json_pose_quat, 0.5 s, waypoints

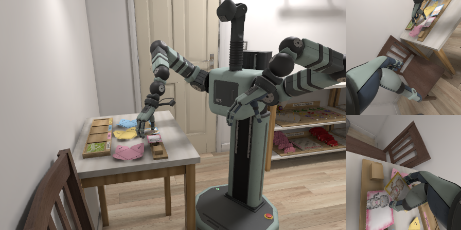R 536 -103 72, 1 0 -100, 98 21 1, 54, tips 13 6 104, 20 73 105, 5 72 105, -8 34 54. L 436 305 202, -1 0 -100, -77 64 0, 81, tips 13 10 103, 18 -89 104, 3 -89 105, -11 -90 102. Base. Camera 1106 718 476, -63 -71 -31, -74 67 -3
{"right": {"position": [0.536, -0.103, 0.072], "rotation": [0.004, 0.630, 0.777, 0.002], "gripper": 0.054, "thumb": [0.013, 0.006, 0.104], "index": [0.020, 0.073, 0.105], "middle": [0.005, 0.072, 0.105], "ring": [-0.008, 0.034, 0.054]}, "left": {"position": [0.436, 0.305, 0.202], "rotation": [0.004, 0.425, -0.905, 0.000], "gripper": 0.081, "thumb": [0.013, 0.010, 0.103], "index": [0.018, -0.089, 0.104], "middle": [0.003, -0.089, 0.105], "ring": [-0.011, -0.090, 0.102]}, "base": [0.000, 0.000, 0.000]}

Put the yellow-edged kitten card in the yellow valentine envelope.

{"right": {"position": [0.530, -0.166, 0.071], "rotation": [0.005, 0.352, 0.936, 0.003], "gripper": 0.051, "thumb": [0.012, 0.007, 0.105], "index": [0.020, 0.071, 0.105], "ring": [-0.008, 0.033, 0.055]}, "left": {"position": [0.437, 0.305, 0.202], "rotation": [0.004, 0.425, -0.905, 0.003]}}
